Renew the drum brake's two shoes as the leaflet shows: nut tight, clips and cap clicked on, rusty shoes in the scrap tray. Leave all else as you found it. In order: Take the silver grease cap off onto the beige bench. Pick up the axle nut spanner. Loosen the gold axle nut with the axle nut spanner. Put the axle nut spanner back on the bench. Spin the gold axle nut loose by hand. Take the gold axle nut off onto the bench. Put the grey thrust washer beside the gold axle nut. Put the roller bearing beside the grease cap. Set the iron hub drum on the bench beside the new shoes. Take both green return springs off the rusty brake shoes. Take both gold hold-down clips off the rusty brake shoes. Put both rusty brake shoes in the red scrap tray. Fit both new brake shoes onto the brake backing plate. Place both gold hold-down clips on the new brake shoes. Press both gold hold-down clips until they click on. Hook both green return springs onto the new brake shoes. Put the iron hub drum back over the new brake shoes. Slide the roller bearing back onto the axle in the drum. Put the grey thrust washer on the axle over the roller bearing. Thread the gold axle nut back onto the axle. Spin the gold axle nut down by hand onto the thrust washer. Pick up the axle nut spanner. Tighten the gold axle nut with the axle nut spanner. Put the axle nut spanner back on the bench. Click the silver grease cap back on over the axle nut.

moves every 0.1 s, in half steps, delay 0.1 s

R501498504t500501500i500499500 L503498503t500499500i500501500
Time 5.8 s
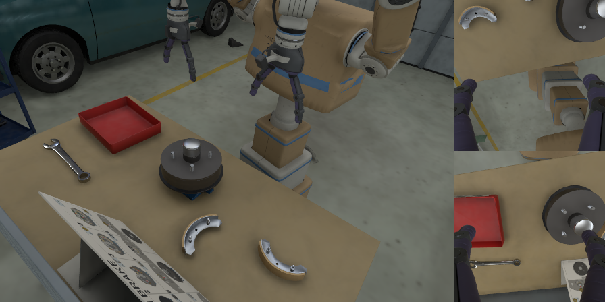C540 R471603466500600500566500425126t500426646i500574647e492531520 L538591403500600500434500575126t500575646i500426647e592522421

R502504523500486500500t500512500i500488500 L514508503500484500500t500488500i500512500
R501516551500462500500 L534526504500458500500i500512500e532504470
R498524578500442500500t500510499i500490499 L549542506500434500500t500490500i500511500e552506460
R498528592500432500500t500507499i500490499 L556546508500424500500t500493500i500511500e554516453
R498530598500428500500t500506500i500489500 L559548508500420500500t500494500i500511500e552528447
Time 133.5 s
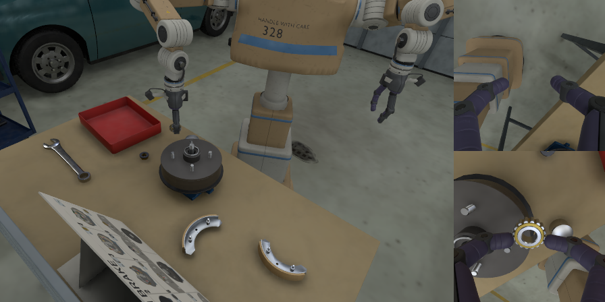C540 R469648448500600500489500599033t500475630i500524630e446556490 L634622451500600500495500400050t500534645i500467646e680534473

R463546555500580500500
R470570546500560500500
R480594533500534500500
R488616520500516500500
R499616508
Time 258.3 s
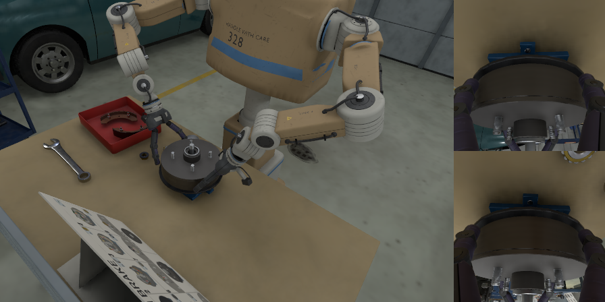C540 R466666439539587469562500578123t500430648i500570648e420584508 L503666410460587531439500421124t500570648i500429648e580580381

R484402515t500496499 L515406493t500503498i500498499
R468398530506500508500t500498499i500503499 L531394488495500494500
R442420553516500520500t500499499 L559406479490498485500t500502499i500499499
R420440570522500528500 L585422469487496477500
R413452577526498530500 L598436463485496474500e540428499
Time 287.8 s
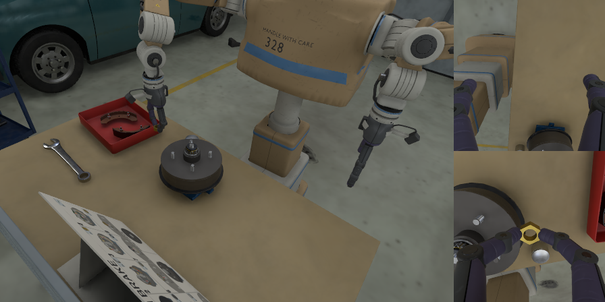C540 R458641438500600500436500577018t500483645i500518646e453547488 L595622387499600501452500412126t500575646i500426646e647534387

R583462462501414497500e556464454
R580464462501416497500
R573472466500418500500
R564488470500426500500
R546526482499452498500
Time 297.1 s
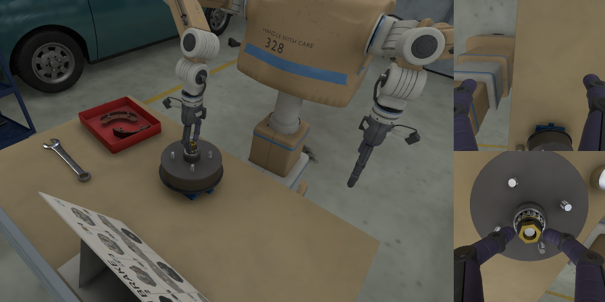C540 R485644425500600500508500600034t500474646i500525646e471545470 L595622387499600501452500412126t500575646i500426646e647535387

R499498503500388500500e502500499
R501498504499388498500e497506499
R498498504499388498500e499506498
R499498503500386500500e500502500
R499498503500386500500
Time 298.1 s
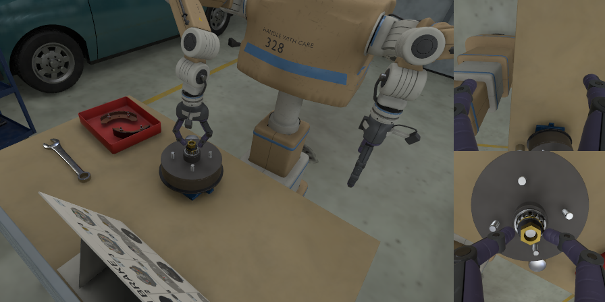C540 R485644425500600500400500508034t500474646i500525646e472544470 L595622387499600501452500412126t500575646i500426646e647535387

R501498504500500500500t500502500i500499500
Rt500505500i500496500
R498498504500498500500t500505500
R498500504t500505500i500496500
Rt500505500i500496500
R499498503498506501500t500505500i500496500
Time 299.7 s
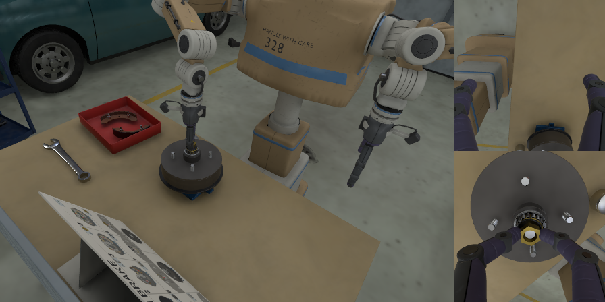C540 R485645425500600500511500599019t500483646i500518646e467554471 L595622387499600501452500412126t500575646i500426646e647535387

R502496503500612500500e507498496
R502496503500612500500
R501498502500614500500e502506496
R501498502500614500500e507496496
R503498501500614500500
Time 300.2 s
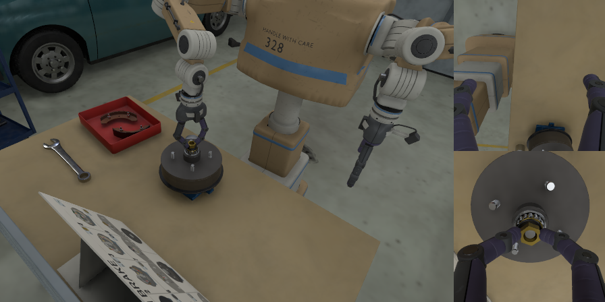C540 R485645425500600500594500535019t500483646i500518646e467554471 L595622387499600501452500412126t500575646i500426646e647535387

R503496501500614500500e503498498
R501498502499614498500
R501498502498614501500e503498498
R500498500500614500500e503498498
R500496500500614500500e505496497
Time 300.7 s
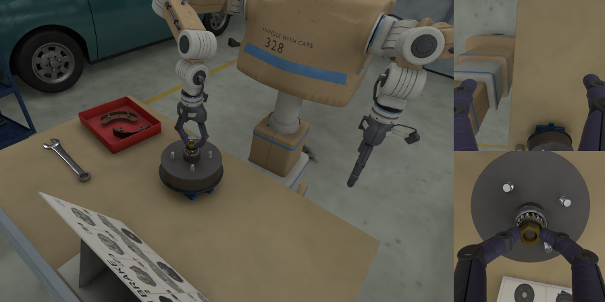C540 R485645425500600500579500439019t500483646i500518646e467554471 L595622387499600501452500412126t500575646i500426646e647535387

R500496500498614501500e503498498
R500498500498614501500
R500498500498614501500e502502499
R498498501499616498500
R498498501500614500500e499510498
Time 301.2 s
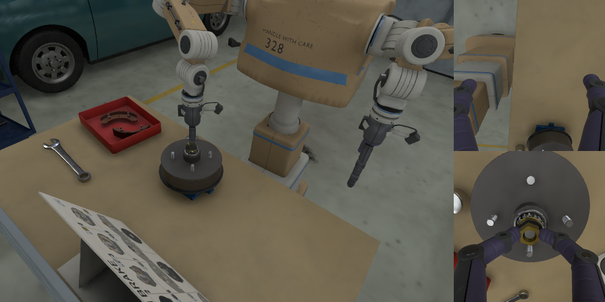C540 R485645425500600500501500400018t500483646i500518646e467554471 L595622387499600501452500412126t500575646i500426646e647535387

R498498501500606500500
R497498502498570501500
R497498502
hold
R497498502500500500500
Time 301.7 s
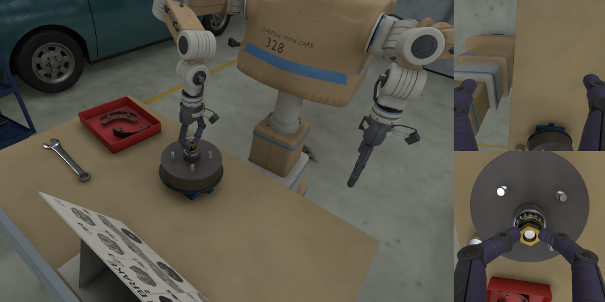C540 R485645425500600500443500418018t500482646i500518646e466557471 L595622387499600501452500412126t500575646i500426646e647535387

hold
hold
R499498503500500500500
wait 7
Ri500481493
Rt500507497i500491497
R498496504t500499500i500501500
R497496502t500498500i500502500e502492499
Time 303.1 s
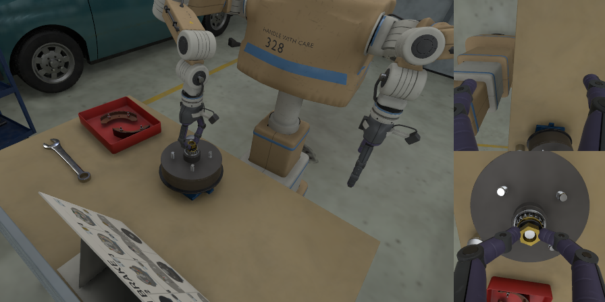C540 R485645425500600500443500418020t500481646i500518646e466557471 L595622387499600501452500412126t500575646i500426646e647535387

Rt500496500i500504500
Rt500494499i500506500
Rt500494499i500505500
Rt500497500i500503501
hold
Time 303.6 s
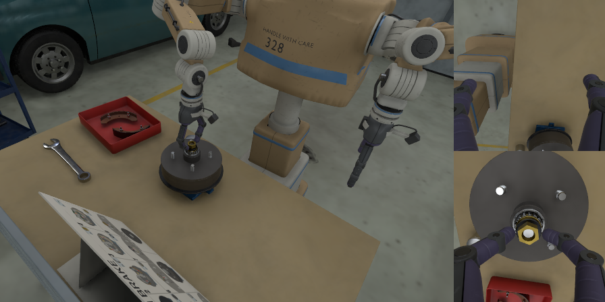C540 R485645425500600500443500418034t500474646i500524646e467556471 L595622387499600501452500412126t500575646i500426646e647535387

R501498504498472501500e508488497
R501498504498428501500
R501498504500396500500
R499496503500386500500
R499498503500386500500
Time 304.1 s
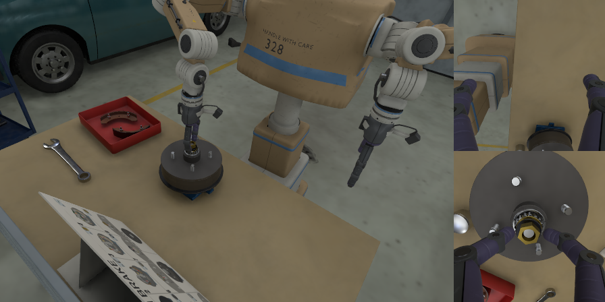C540 R485645425500600500501500400034t500474646i500525647e468552471 L595622387499600501452500412126t500575646i500426646e647535388

R501498504500386500500
R501498504500386500500
R499498503500386500500
R499498503500386500500e516474495
R499496503500386500500
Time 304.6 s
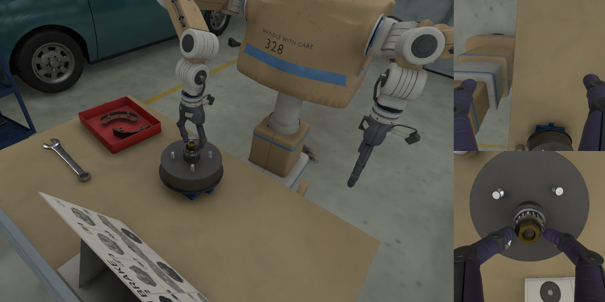C540 R485645425500600500580500439034t500474646i500525647e470548471 L595622387499600501452500412126t500575646i500426646e647535388

R498496504500388500500e507494496
R501498504500388500500
R498498504500388500500e501508497
R499498503500386500500e499508498
R499498503500384500500
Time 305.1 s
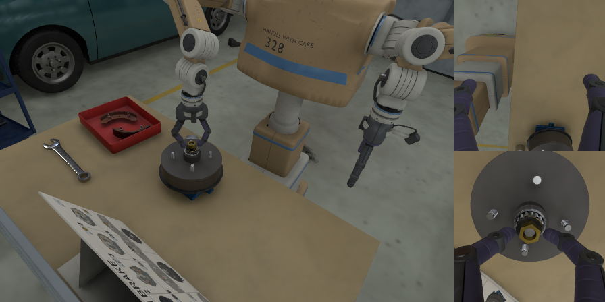C540 R485645425500600500590500544034t500474646i500525647e471546470 L595622387499600501452500412126t500575646i500426646e647535387

R501498504500386500500e503500498
R501498504500386500500e500502500
R501498504500388500500e499508498
R499496503500386500500e501506497
R499498503500386500500
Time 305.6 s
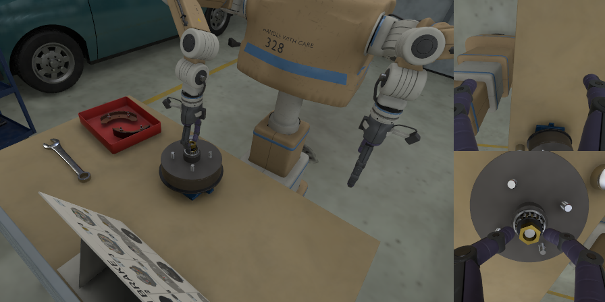C540 R485645425500600500511500599034t500474646i500525647e471546470 L595622387499600501452500412126t500575646i500426646e647535387

R499498503500386500500e505500497
R502496503499386498500e500502500
R499498503499388498500e499508498
R499498503500388500500e502502499
R499498503500388500500e502506496
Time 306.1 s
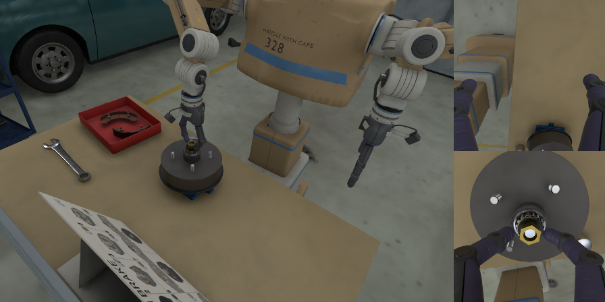C540 R485645425500600500428500570034t500474646i500525647e471545470 L595622387499600501452500412126t500575646i500426646e647535387

R501498504500388500500
R499498503500412500500e502500499
R499496503500456500500
hold
hold
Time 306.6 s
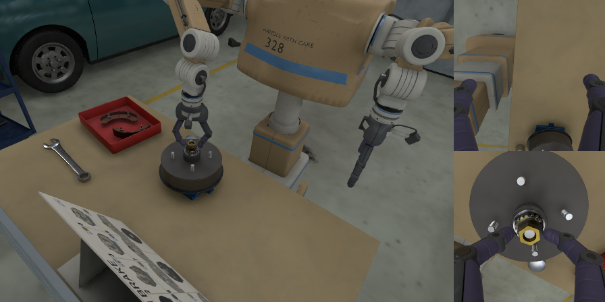C540 R485645425500600501400500508034t500474646i500525647e472545470 L595622387499600501452500412126t500575646i500426646e647535387

R501498504t500501500i500498500
R501498504499494498500t500505500i500495500
R501498504499488498500t500505500i500495500
R498498504500486500500t500505500i500495500
R498498504500486500500t500505500i500495500
R499498503498484501500t500505500i500495500
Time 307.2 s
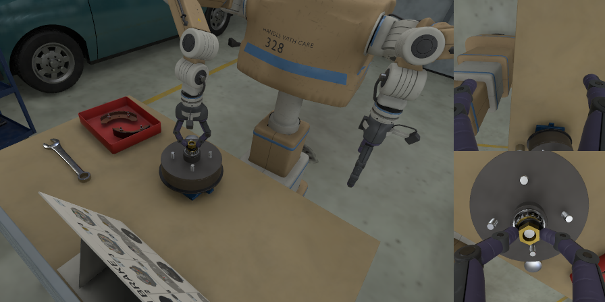C540 R485645425500600500400500499022t500480646i500519647e472545470 L595622387499600501452500412126t500575646i500426646e647535387

R501498504498492501500t500501500i500499500
R499500503500534500500t500506498i500491497
R499500503500578500500t500512495i500482493
R499500503500604500500t500516493i500477489
R501498504500610500500i500478490
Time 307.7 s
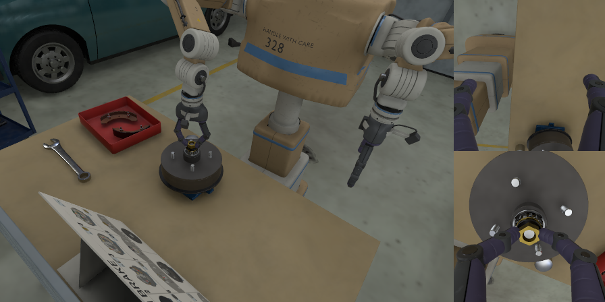C540 R485645425500600500408500538019t500482646i500517646e470547471 L595622387499600501452500412126t500575646i500426646e647535387

R501498504500610500500i500477490
R502498503500608500500
R501498502500610500500
R501498502500608500500
R501498502498610501500
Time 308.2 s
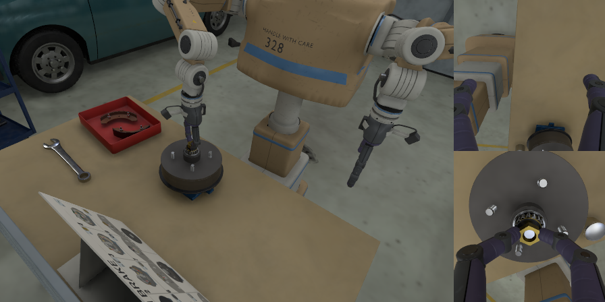C540 R485645425500600501479499598018t500482646i500517646e468553471 L595622387499600501452500412126t500575646i500426646e647535387

R502498503498610501500e500504500
R501498502497606499500
R501498502500610500500e503496498
R501498502500608500500
R501498502500608500500e503498498
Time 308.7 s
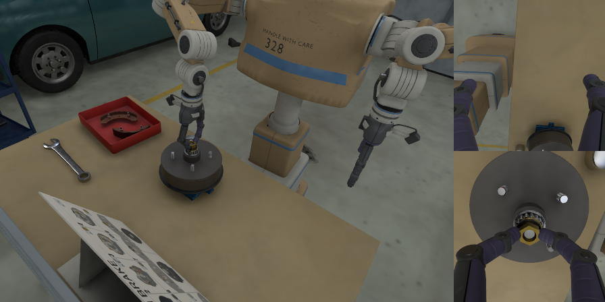C540 R485645425500600500562500579018t500482646i500517646e467554471 L595622387499600501452500412126t500575646i500426646e647535387

R501498502500608500500e502496499
R501498502500608500500
R501498502498608501500e499506498
R501498502498608501500e503498498
R500498500500608500500e505496497
